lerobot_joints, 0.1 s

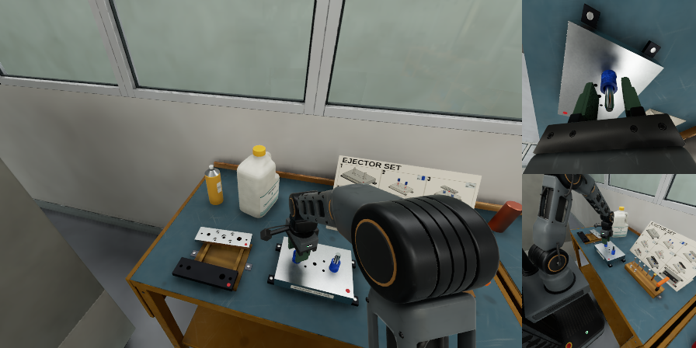R joints -20 22 111 0 47 80, 456 144 95, 0 0 -100, 87 50 1, 38. Torso joints 424. Base. Camera 26 182 687, 79 14 -59, 17 -99 0
{"j1.pos": -20.0, "j2.pos": 21.7, "j3.pos": 111.3, "j4.pos": 0.1, "j5.pos": 46.7, "j6.pos": 80.2, "grip.pos": 41, "t1.pos": 424.2, "forward.pos": 0.0, "left.pos": 0.0, "turn_left.pos": 0.0}

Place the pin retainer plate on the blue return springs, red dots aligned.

{"j1.pos": -20.4, "j2.pos": 17.8, "j3.pos": 108.9, "j4.pos": 0.1, "j5.pos": 52.9, "j6.pos": 81.1, "grip.pos": 83, "t1.pos": 424.1, "forward.pos": 0.0, "left.pos": 0.0, "turn_left.pos": 0.0}
